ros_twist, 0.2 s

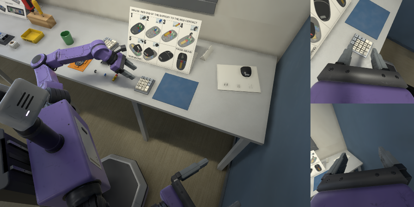R 411 -366 442, 100 3 -7, 3 -100 6, 94. L 450 305 123, 55 -35 -75, -54 -84 0, 55. Camera 281 -379 915, 19 49 -85, 88 -47 -6

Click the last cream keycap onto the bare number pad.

right_twist: {linear: {x: 0.000, y: 0.000, z: 0.000}, angular: {x: 0.00, y: 0.00, z: 0.00}}
right_gripper: {position: 0.094}
left_twist: {linear: {x: -0.061, y: -0.004, z: 0.053}, angular: {x: 0.00, y: 0.00, z: 0.46}}
left_gripper: {position: 0.094}
